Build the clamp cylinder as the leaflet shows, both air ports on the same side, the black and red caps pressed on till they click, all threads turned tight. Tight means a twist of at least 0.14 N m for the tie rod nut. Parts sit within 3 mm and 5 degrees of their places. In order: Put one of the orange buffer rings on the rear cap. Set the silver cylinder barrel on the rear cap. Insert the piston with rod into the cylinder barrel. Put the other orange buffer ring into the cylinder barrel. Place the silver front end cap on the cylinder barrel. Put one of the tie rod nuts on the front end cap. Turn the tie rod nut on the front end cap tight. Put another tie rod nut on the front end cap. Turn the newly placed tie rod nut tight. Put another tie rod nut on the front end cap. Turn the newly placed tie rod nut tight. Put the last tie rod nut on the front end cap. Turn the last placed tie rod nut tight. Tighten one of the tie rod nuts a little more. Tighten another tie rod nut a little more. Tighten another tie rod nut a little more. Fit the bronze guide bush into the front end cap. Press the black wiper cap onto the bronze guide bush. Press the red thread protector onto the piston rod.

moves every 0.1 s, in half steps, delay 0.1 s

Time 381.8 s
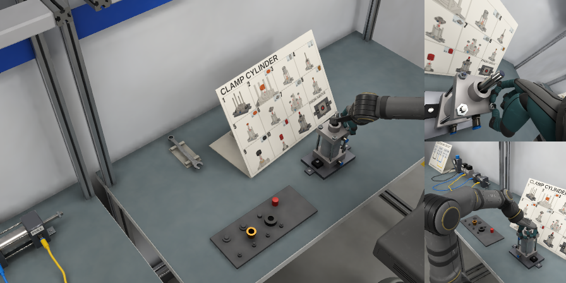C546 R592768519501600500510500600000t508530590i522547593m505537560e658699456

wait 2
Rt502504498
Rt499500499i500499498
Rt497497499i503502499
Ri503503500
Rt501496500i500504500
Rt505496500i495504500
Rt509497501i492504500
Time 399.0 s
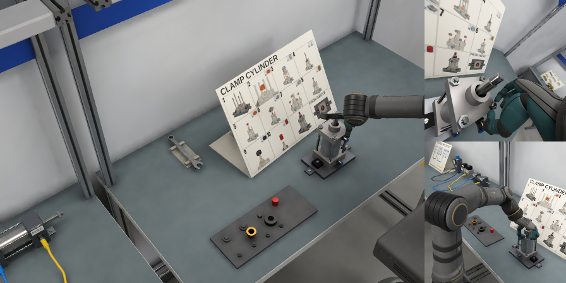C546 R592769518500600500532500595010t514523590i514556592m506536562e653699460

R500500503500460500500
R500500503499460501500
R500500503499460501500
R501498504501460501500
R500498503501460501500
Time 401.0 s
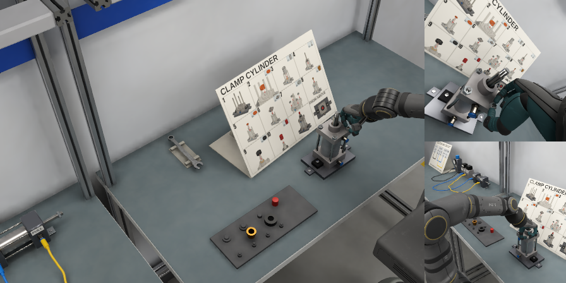C546 R591768519500600500458500591004t515527590i515552592m506536562e665699451

Rt500501500i501495500
Rt500501498i501496497
Rt501512493i503487491m500500498
Rt503521486i505480483m500500497
Rt504524484i506478481
Rt504525482i506476480m500500497
Rm500500497
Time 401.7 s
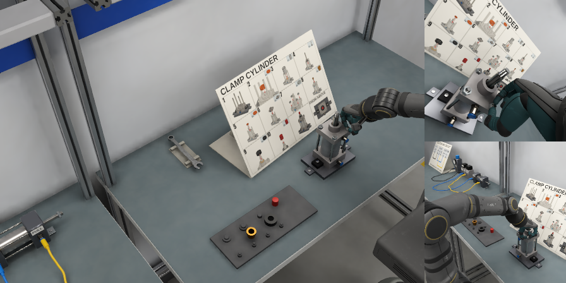C546 R591768519500600500458500591002t515528590i515549591m506536559e665699451

Rt504525482
Rm500500497
hold
hold
R500502500500510500500i506475479m500501498
R500502500500520500500
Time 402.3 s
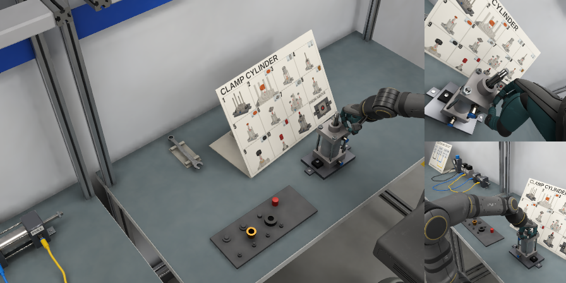C546 R591768519500600500458500591002t515528590i515549592m506536555e665699451

R500502500500526500500
R501502501500528500500
R501502501500528500500
R501502501499528499500
R501502501499528499500
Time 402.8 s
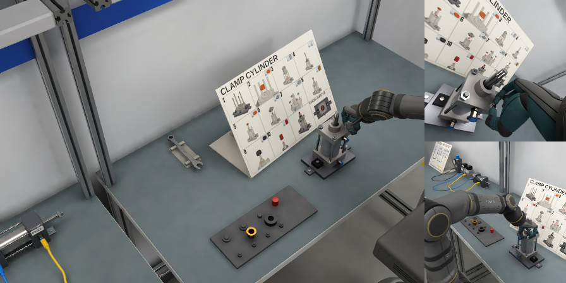C546 R591768519500600500475500597002t514529590i516549592m506537553e663699452

R501502501500528500500
R501502501500520500500
hold
R501502501
hold
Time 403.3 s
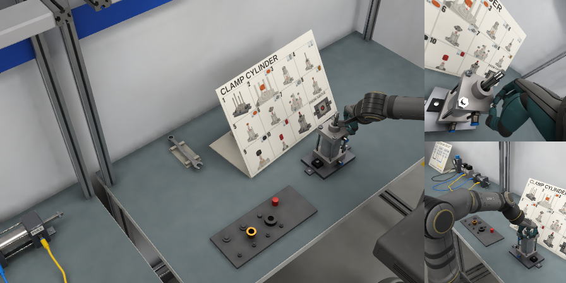C546 R591768519500600500491500600002t513529590i516549592m506537553e660699454

hold
R501502501500508500500
R501502501500516500500
R503502500500520500500
R503502500500520500500
R501502501500514500500
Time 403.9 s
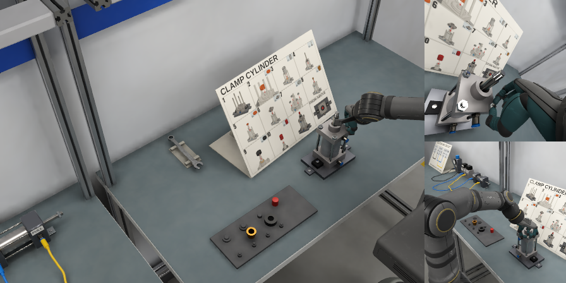C546 R591768519500600500499500600002t513529590i516549592m506537553e659699454

hold
hold
hold
R501502501500508500500
R503502500500516500500
R503502500500520500500
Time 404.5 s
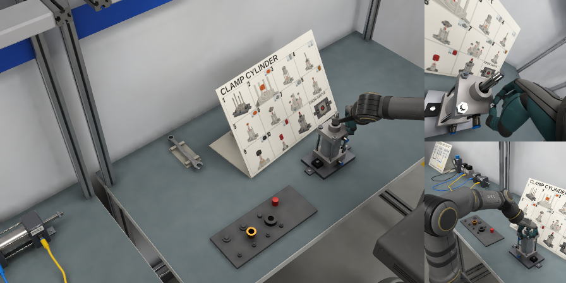C546 R591768519500600500504500600002t513529590i516549592m506537553e658699455

R503502500499520499500
R503502500499516499500
hold
Rt507525481i506475478
hold
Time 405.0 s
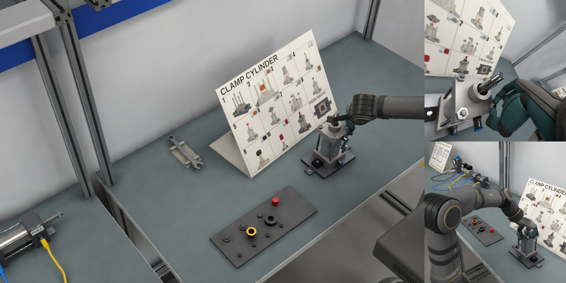C546 R591768519500600500516500599002t513529590i516549593m506537553e656699457

hold
R503502500500512500500
R503502500500520500500
R503502500500520500500
hold
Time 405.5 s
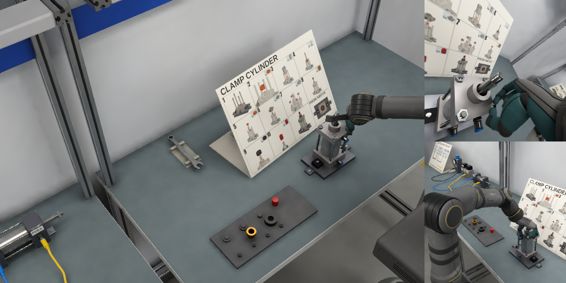C546 R591768519500600500521500598002t513529590i516549593m506537553e655699458

hold
hold
R503502500500512500500
R501502499500522500500
R501502499500520500500
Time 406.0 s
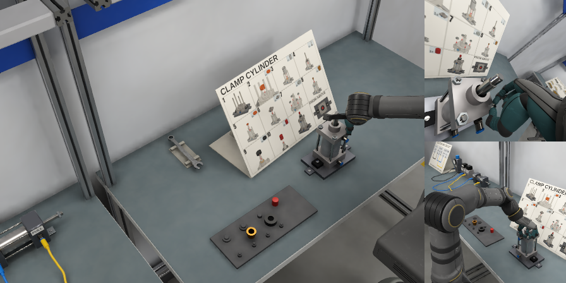C546 R591768519500600500528500596002t513529590i516549593m506537553e654699459

hold
R503502500
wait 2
R501500501500500500500
hold
Rt508525481
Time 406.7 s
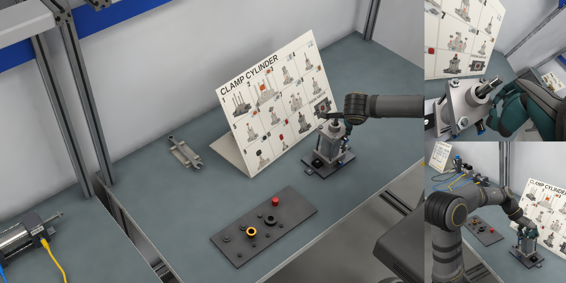C546 R591768519500600500533500594002t513529590i516549593m506537553e653699460

hold
R501500501500500500500
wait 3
Rt507519488i504481486
Rt502506498i501493497
Rt500499500i500501500
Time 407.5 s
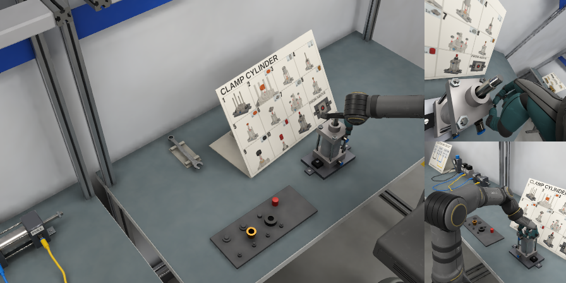C546 R591768519500600500532500595002t513528591i516549593m506537553e653699460

Rt500498500
Rt500498500i500503500
Rt500497500i500503500
Rt500494500i499506500m500500502
Rt501496500i499505499m500499505
Ri499503499m500499506
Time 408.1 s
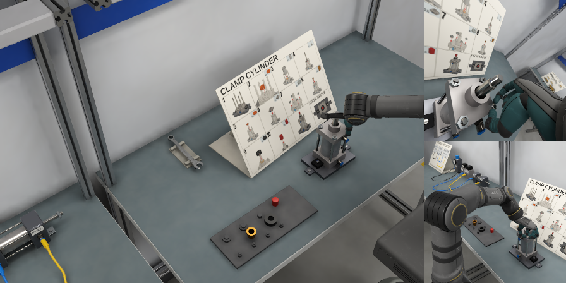C546 R591768519500600500533500594007t513525590i516553593m506537554e653699460

Rm500499506
Rt501500500
Rm499500503
hold
hold
R500496500497490500500
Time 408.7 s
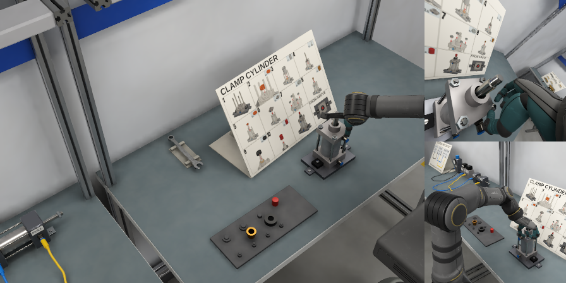C546 R591768519500600500533500594011t514523590i515556592m505536562e653699460

R501492499497478500500
R503490500499468501500
R503486500500466500500
R501474501500476500500
R500460503
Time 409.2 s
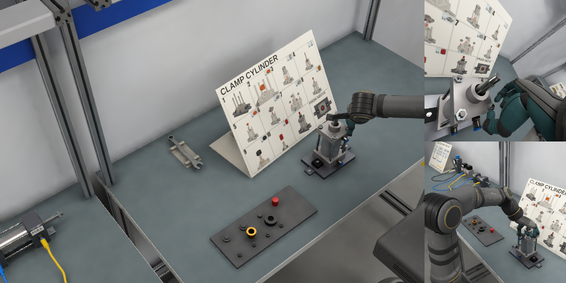C546 R592767518500600499517501599011t514523590i515556592m505536562e657699457

R500436503
R498418504
R487414504
R472426504
R444452508
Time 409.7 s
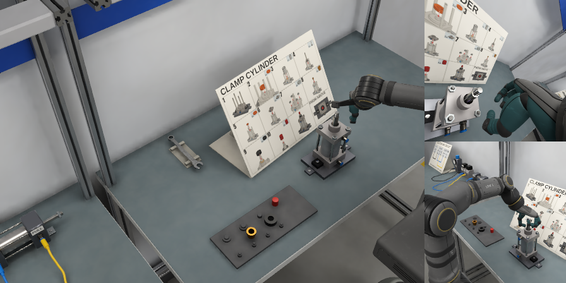C546 R591752519500600499512501599011t514523590i515556592m505536562e659699455

R425474510
R417494511
R425510510
R447536508
R469562504
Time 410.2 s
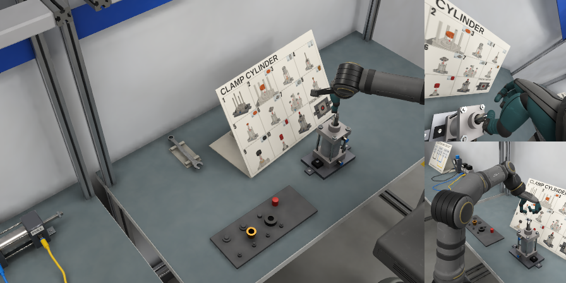C546 R576746521501600499513501599011t514523590i515556592m505536562e648700464

R489580502
R497586500
R501574501
R501556501500496500500
R500532503500484500500
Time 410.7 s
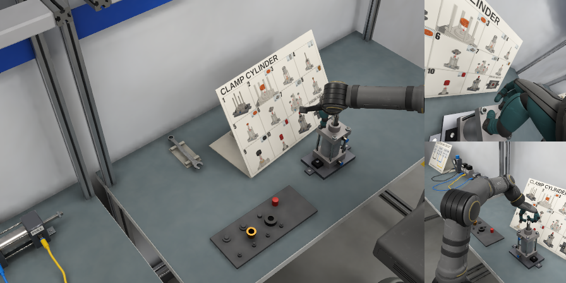C546 R572763521500600499512501599011t514523590i515556592m505536562e643702467

R501514501500470500500
R501504501501460501500
R501502501500456503500
R500504503499454501500
R500504503499454501500
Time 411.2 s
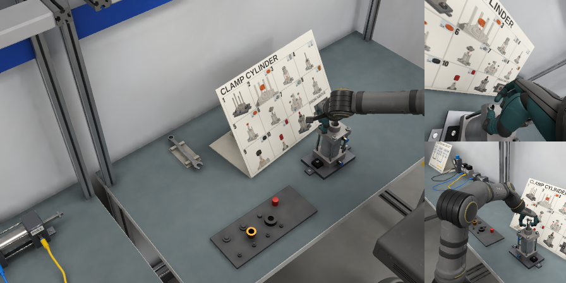C546 R572767521500600500490500600011t514523590i515556592m505536562e647701465

R501504504500456500500
R501504504500456500500
R500504503500456500500
R500504503500458500500
R501502501500472500500
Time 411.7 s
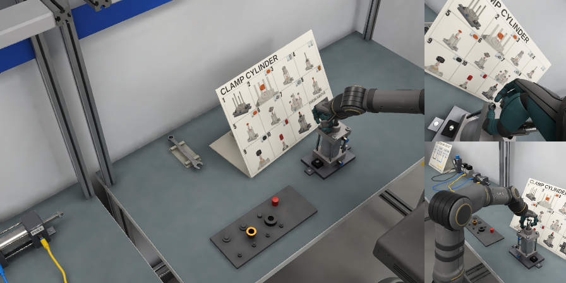C546 R572768521500600500457501590011t514523590i515556592m505536562e651700462

R500500503499486501500
R500500503499496501500
hold
hold
hold
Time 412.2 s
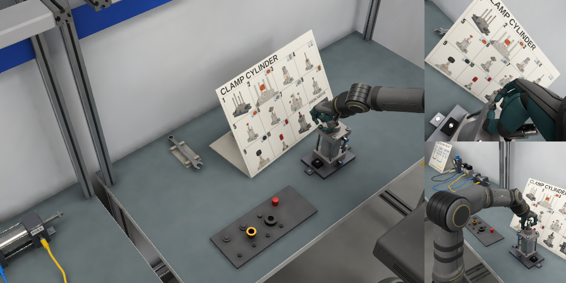C546 R572769521500600499445500584011t514523590i515556592m505536562e652699462

hold
R501500499t500505500i500495500
hold
Ri500495500
Ri501495500
Ri501495500
Rt500499500i500499500
Rt501507496i502490494m500500499
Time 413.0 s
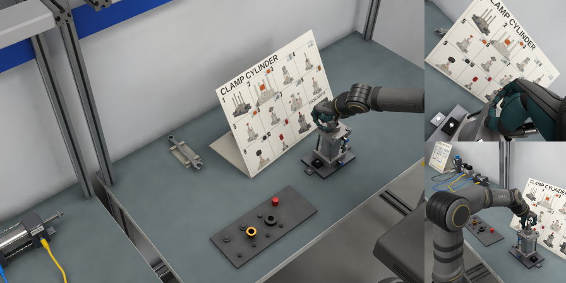C546 R572768521500600499445500584004t514527591i515550592m505536562e653699461

Rt501505496i501493495m501500498
Rt501507496i501491495
Rt501507497i501490495m500500498
Rt501508497m500500498
hold
Rt501509496i502489494m500501498
hold
Rt502510495i503488493
hold
Rt502511495i503487492
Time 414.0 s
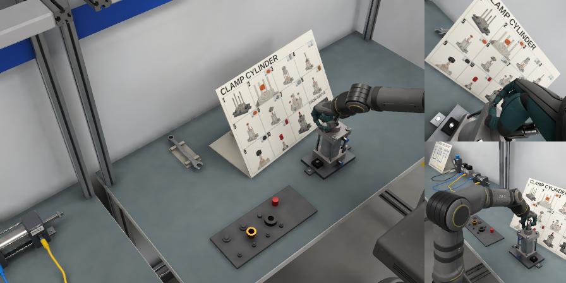C546 R572769521500600499445501584002t514528590i515550592m505537557e652699461

hold
Rt502512494i503486491m500500499
hold
Rt502513493i503485490
hold
Rt502514492i503484489
hold
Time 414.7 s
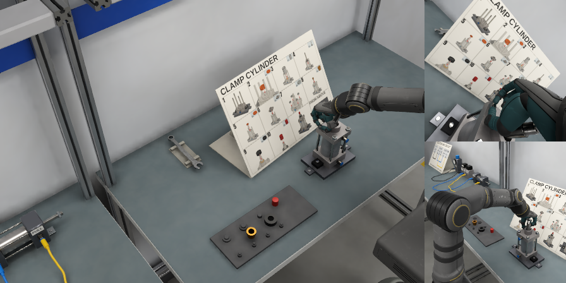C546 R572769521500600499445501584002t515528590i516549592m505537557e652699461

Rt502516491i503483488m500500499
hold
Ri504482487
R500500500500502500500
R500500500500514500500t502517490i504481486
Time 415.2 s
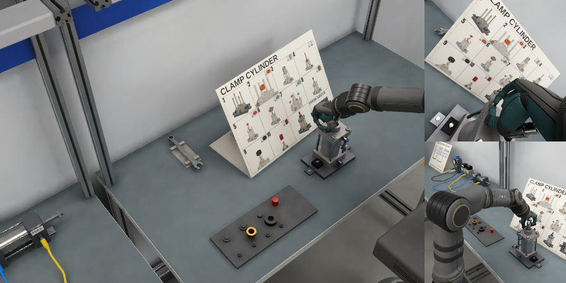C546 R572769521500600499445501584002t515528590i515549592m505537556e653699461

R501500499500528500500
R501500499500538500500t502519489i504480485m500500499
R500498500500542500500
R500498500500542500500t502519488i504479484
R500500500500542500500
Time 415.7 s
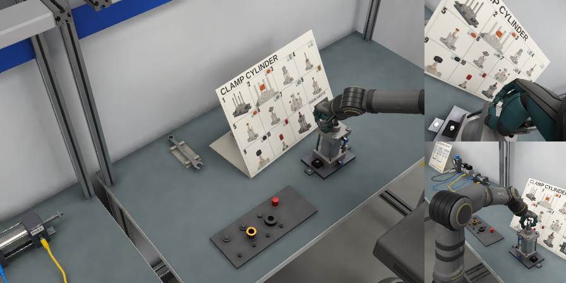C546 R572768521500600499466501594002t515529590i516549592m505537555e651700462

R499500499500542500500t502520487i504478483
R499500499500542500500
R499500499500542500500t503521486i505478482m500500499
R500500500501542499500i505477481
R500500500501542499500t503522485i505477480
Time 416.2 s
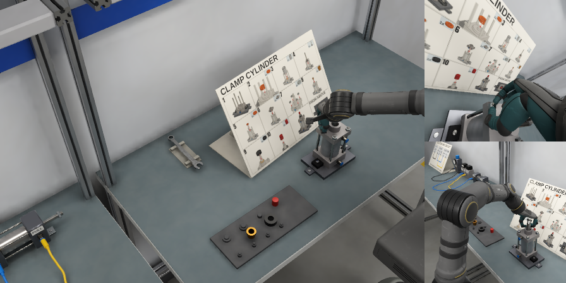C546 R572768521500600499498501600002t515529590i515549592m505537554e646701465

R500500500500542500500
R500500500500542500500t503523484i506476479m500501499
R500500500500542500500
R500500500500542500500t503524483i506475478
R500500500500542500500
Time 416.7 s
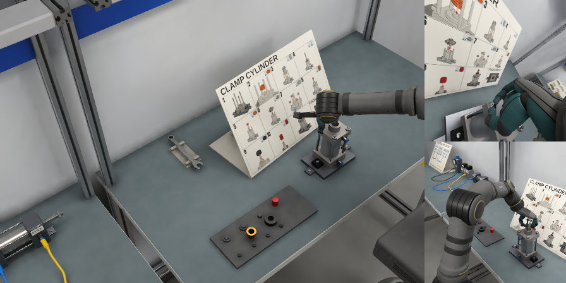C546 R572768521500600500530500595002t515529590i515549593m505538553e640703469

R500500500500542500500
R500500500500540500500
R500500500500528500500
hold
hold
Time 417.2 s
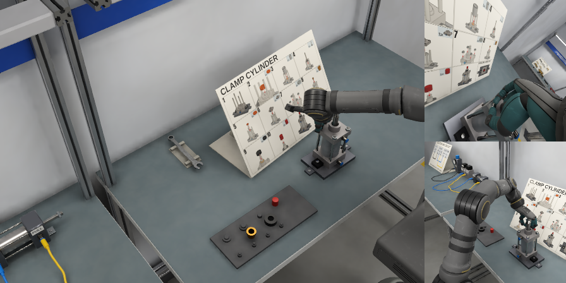C546 R572768521500600500555500584002t514529591i515550593m505538553e633707472

hold
Rt502514492i503485490
Rt500499500i500499500
Ri500501500
Rt500498500i500502500
Rt500498500i500503500
Rt500497500i499503500
Rt500494500i499507499m500498503
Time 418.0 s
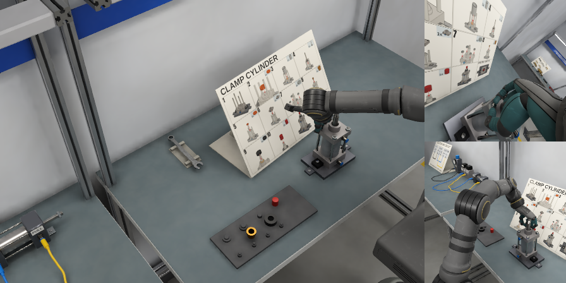C546 R572768520500600499555500583005t514527590i515551593m505538553e633707472

Rt500496500m500499504
Rt500498500m500499508
Ri500500499m500501507
Ri500498500m500500506
Rt501500500m500501506
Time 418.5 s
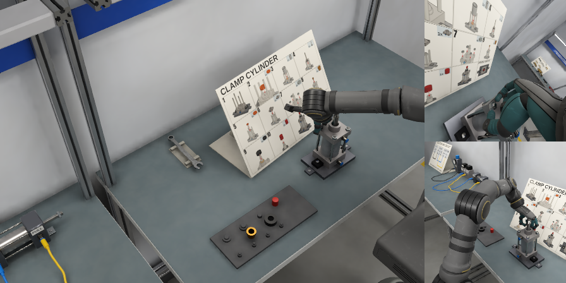C546 R572768520500600500555500583012t514523590i514558592m505536560e633707472

Rm500501506
hold
hold
R504500502500486500500m499500502
R504500502501472501500m499500502
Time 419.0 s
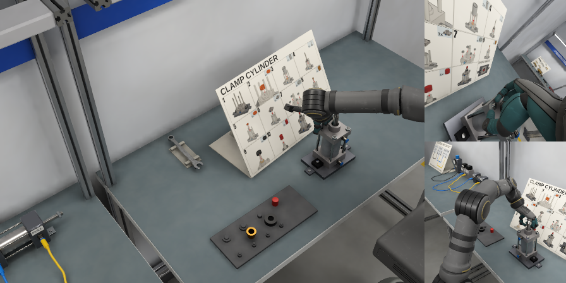C546 R572768520500600500555500583011t515523590i514556592m505537567e633707472

R504498502501460501500
R501498501501458501500m500499498
R500500503500458500500m501499497
R500500503500458500500m501499497
R500500503500458500500
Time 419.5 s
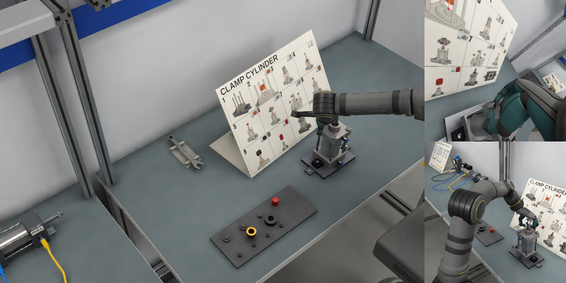C546 R572769521500600500531500595010t515523590i514556592m505536566e639704469

R503498503500458500500m500500498
R501498501500458500500m500501497
R501498501499458501500
R500500503499458501500
R500500503500458500500
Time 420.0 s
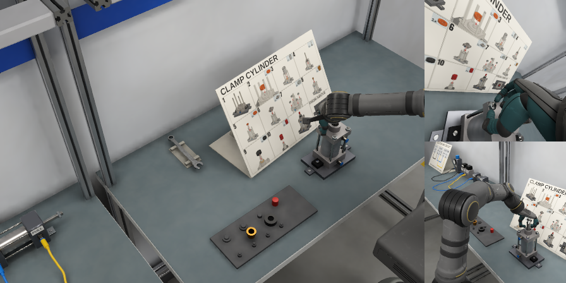C546 R572768521500600500499500600011t515523590i514556592m505537563e645701466

R501500504500460500500
R500498503500460500500
R500498503500458500500
R500498503500458500500
R500500503499458501500
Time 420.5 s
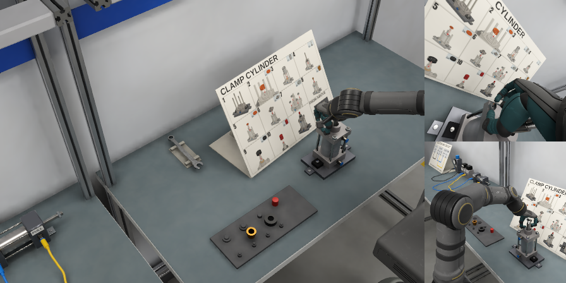C546 R572768521500600500467500594011t515523590i514556592m505537562e650700463

R500500503499460501500
R500500503499472501500
R501500501
hold
hold
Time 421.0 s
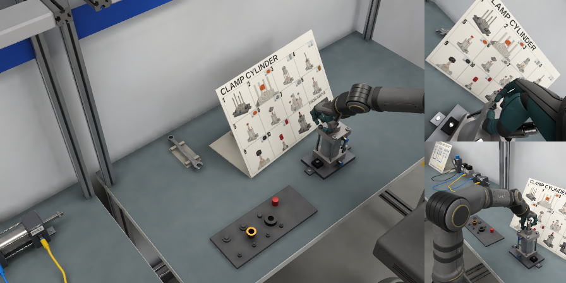C546 R572769521500600500444500583011t515523590i514556592m505537562e653699461

hold
Rt500505500i501495500
R499498501
Ri501495500
Ri500495500
Ri500495500
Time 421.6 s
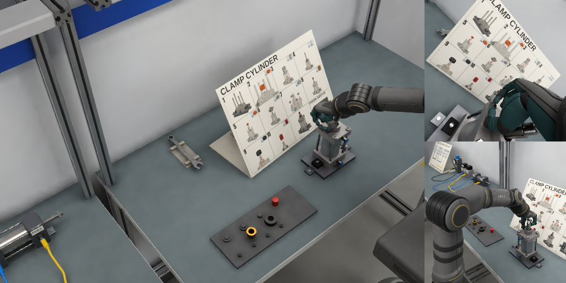C546 R572768521500600500444500583004t515527591i515551592m505537562e653699461

Ri500500499
Rt501507496i502490494m500500499
R501500501t502517489i504482486m500500497
Rt504524483i506476480
Rm500500497
Rt504525482i506475479m500500497
hold
Rm500500497
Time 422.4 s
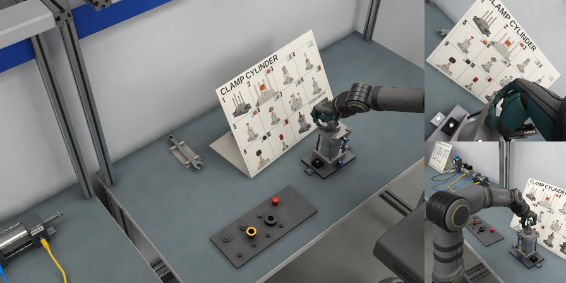C546 R572768521500600500444500583002t515528590i515549592m506537558e653699461

hold
hold
R501500501500512500500m500500498
R501500501500522500500
R501500501500530500500
R501502501500532500500m500501498
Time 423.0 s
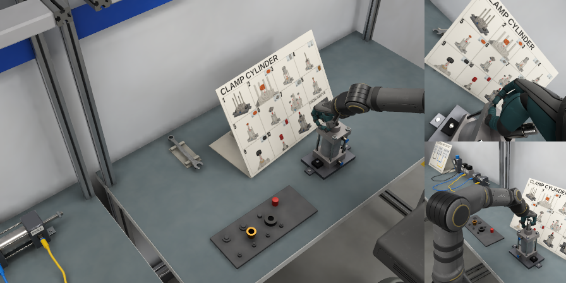C546 R572768521500600500449500586002t515529591i515550592m506537554e652699461

R501502501500534500500
R501502501500532500500
R501500501500522500500
hold
hold
